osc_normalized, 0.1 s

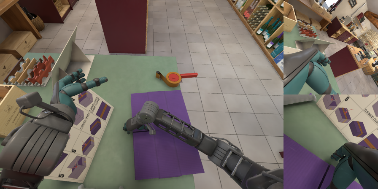R 419 -94 37, -7 -21 -97, 32 92 -22, 96, tips 15 -12 123, 21 103 125, 4 107 125, -12 107 122. L 511 6 461, 48 -85 -22, -79 -53 31, 96, tips 15 12 123, 21 -106 124, 4 -106 125, -13 -107 122. Base. Head -25 58. Camera 222 -29 754, 48 -22 -85, -42 -91 0

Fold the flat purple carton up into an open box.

[0.000, 0.000, -0.016, 0.000, 0.000, 0.000, -1.00, 0.000, 0.000, 0.000, 0.000, 0.000, 0.000, 0.000, 0.000, 0.000, 0.000, 0.000, 0.000, 0.000, 0.000, 0.000, 0.000, 0.000, 0.000, -1.00, 0.000, 0.000, 0.000, 0.000, 0.000, 0.000, 0.000, 0.000, 0.000, 0.000, 0.000, 0.000, 0.000, 0.000, 0.000, 0.000, 0.000]
